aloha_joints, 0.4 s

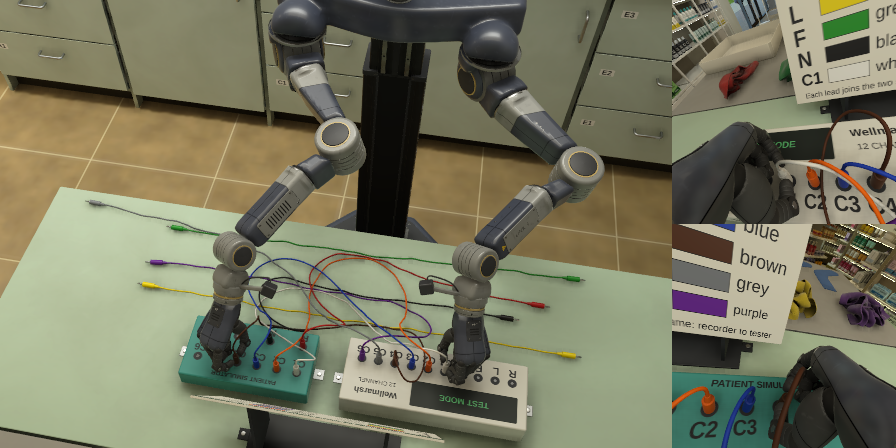R joints -25 86 106 57 -68 -41 -17, 720 -212 62, 13 26 -96, 91 -41 1, 6, tips 18 32 107, 18 62 108, 7 44 73, -10 40 65, -21 39 59. L joints 40 79 -93 74 51 -54 76, 668 210 77, 13 -27 -96, -91 -42 0, 6, tips 17 -32 106, 18 -62 108, 7 -43 74, -10 -41 64, -22 -40 58. Torso joints 581. Base. Camera 1362 103 1427, -60 -10 -80, -18 98 1
[0.697, 1.385, -1.616, 1.286, 0.887, -0.948, 1.326, 0.07, 0.017, -0.032, 0.106, 0.018, -0.062, 0.108, 0.007, -0.043, 0.074, -0.010, -0.041, 0.064, -0.022, -0.040, 0.058, -0.435, 1.508, 1.853, 0.986, -1.186, -0.708, -0.299, 0.06, 0.018, 0.032, 0.107, 0.018, 0.062, 0.108, 0.007, 0.044, 0.073, -0.010, 0.040, 0.065, -0.021, 0.039, 0.059, 0.581, 0.000, 0.000, 0.000]

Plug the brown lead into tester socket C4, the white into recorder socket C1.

[0.671, 1.410, -1.637, 1.277, 0.889, -0.981, 1.332, 0.07, 0.017, -0.032, 0.106, 0.018, -0.062, 0.108, 0.007, -0.043, 0.073, -0.010, -0.041, 0.065, -0.021, -0.039, 0.059, -0.446, 1.498, 1.821, 0.966, -1.257, -0.708, -0.231, 0.06, 0.018, 0.032, 0.107, 0.018, 0.062, 0.108, 0.007, 0.044, 0.074, -0.010, 0.040, 0.065, -0.021, 0.039, 0.059, 0.581, 0.000, 0.000, 0.000]
